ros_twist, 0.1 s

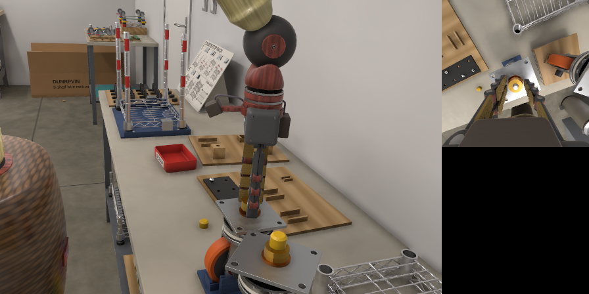R 540 -75 186, 0 0 -100, -22 -97 0, 42. Base. Camera 337 -684 542, 20 90 -38, 98 -19 7

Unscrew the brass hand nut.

twist: {linear: {x: -0.001, y: -0.004, z: 0.000}, angular: {x: -0.01, y: 0.00, z: -2.05}}
gripper: {position: 0.042}
cmd_vel: {linear: {x: 0.000, y: 0.000}, angular: {z: 0.00}}
